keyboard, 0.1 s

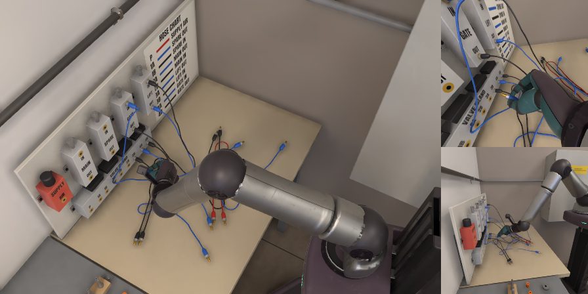R -225 1176 777, -63 65 42, 55 -1 84, 2, tips 15 34 125, 16 56 125, 7 45 63, -10 42 56, -22 42 51. Base. Camera 1280, 0 80 59, 100 0 0

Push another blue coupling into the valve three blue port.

> a8 f7 w6 k2 q1 l2 x2
